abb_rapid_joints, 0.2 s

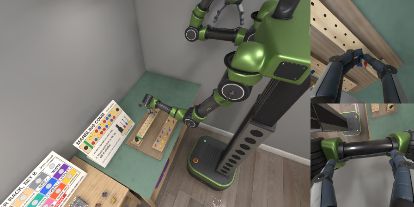R joints 0 78 130 0 112 0, 261 -220 1525, 0 0 -100, 100 0 0, 126, tips 0 -75 146, 12 74 147, -12 74 147. L joints 1 18 76 29 -67 129, 627 184 883, -1 1 -100, 72 -70 -1, 2, tips 0 11 145, 12 -8 146, -12 -9 146. Torso joints 726. Base. Camera 77 759 1898, 42 -50 -76, -83 -55 -9
T_ROB_R: MoveAbsJ [-0.4,78.5,129.9,-0.2,111.7,0.3], vmax, fine, tool0;
T_ROB_R: g_MoveTo 126.1;
T_ROB_R: Set_thumb [0.0,-74.8,145.6];
T_ROB_R: Set_index [11.5,73.6,146.7];
T_ROB_R: Set_middle [-11.5,73.6,146.7];
T_ROB_L: MoveAbsJ [1.2,17.8,76.3,29.4,-66.9,129.4], vmax, fine, tool0;
T_ROB_L: g_MoveTo 2.0;
T_ROB_L: Set_thumb [0.0,10.7,145.1];
T_ROB_L: Set_index [11.5,-8.1,146.4];
T_ROB_L: Set_middle [-11.5,-8.8,146.2];
Set_torso [726.2];
Set_base [0.0,0.0,0.0];

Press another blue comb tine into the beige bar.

T_ROB_R: MoveAbsJ [-0.3,78.5,129.9,-0.2,111.6,0.2], vmax, fine, tool0;
T_ROB_L: MoveAbsJ [1.2,17.8,73.0,30.3,-63.7,127.4], vmax, fine, tool0;
T_ROB_L: g_MoveTo 0.0;
T_ROB_L: Set_thumb [0.0,7.0,143.7];
T_ROB_L: Set_index [11.5,-5.1,145.2];
T_ROB_L: Set_middle [-11.5,-6.5,144.9];
